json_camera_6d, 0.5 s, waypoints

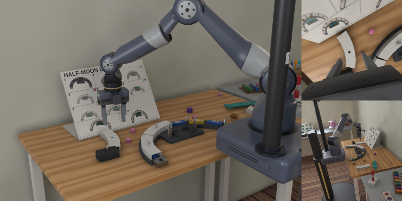R -139 75 1404, 1 95 32, 91 -14 39, 62. Base. Camera 612, -1 -95 -32
{"arm": {"position": [-0.139, 0.075, 1.404], "rotation": [-0.411, -0.290, 0.864, 0.912, -0.142, 0.386], "gripper": 0.062}, "base": [0.000, 0.000, 0.000]}

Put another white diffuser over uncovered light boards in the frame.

{"arm": {"position": [-0.146, 0.127, 1.416], "rotation": [-0.337, -0.305, 0.891, 0.942, -0.115, 0.317], "gripper": 0.062}, "base": [0.000, 0.000, 0.000]}
